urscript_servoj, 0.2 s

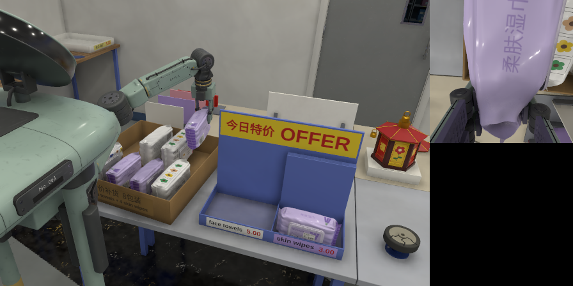R joints -17 106 78 56 -92 -102 135, 875 -135 977, 15 0 -99, -7 100 -1, 31. Torso joints 576. Base. Camera -355 -568 1570, 84 26 -48, 31 -95 3
servoj([-0.2974, 1.8555, 1.3672, 0.9849, -1.6022, -1.7863, 2.3642])
rq_move(188)
set_torso([0.576])
set_base([0.000, 0.000, 0.0000])

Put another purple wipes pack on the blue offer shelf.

servoj([-0.4169, 1.8777, 1.3115, 1.2348, -1.6787, -1.8485, 1.9683])
rq_move(200)
set_base([0.000, 0.000, 0.0002])
